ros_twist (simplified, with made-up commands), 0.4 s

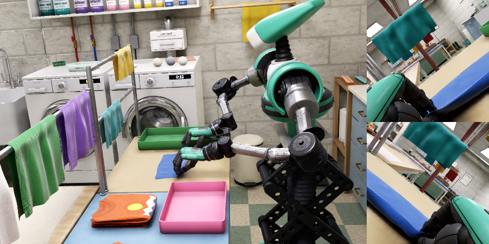R 456 -8 21, 53 7 -85, 84 10 53, 0, tips 15 38 124, 20 52 126, 4 51 125, -12 48 120, -28 49 109. L 479 197 24, 53 -14 -84, -81 20 -55, 0, tips 17 -37 124, 21 -51 126, 4 -50 126, -12 -46 121, -28 -49 109. Base. Camera 359 1715 675, 6 -96 -29, -100 -4 -8

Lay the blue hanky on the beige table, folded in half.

right_twist: {linear: {x: 0.000, y: 0.000, z: 0.000}, angular: {x: 0.00, y: 0.00, z: 0.00}}
right_gripper: {position: 0.021}
right_thumb: {thumb_x: -0.007, thumb_y: -0.084, thumb_z: 0.022}
right_index: {index_x: 0.002, index_y: 0.076, index_z: 0.013}
right_middle: {middle_x: 0.000, middle_y: 0.052, middle_z: 0.006}
right_ring: {ring_x: 0.000, ring_y: 0.040, ring_z: 0.002}
right_little: {little_x: -0.003, little_y: 0.046, little_z: 0.001}
left_twist: {linear: {x: 0.000, y: 0.000, z: 0.002}, angular: {x: 0.00, y: 0.00, z: 0.00}}
left_gripper: {position: 0.020}
left_thumb: {thumb_x: 0.000, thumb_y: 0.052, thumb_z: 0.010}
left_index: {index_x: 0.002, index_y: -0.058, index_z: 0.008}
left_middle: {middle_x: -0.001, middle_y: -0.045, middle_z: 0.005}
left_ring: {ring_x: -0.001, ring_y: -0.048, ring_z: 0.003}
left_little: {little_x: -0.001, little_y: -0.056, little_z: 0.001}
cmd_vel: {linear: {x: 0.000, y: 0.000}, angular: {z: 0.000}}
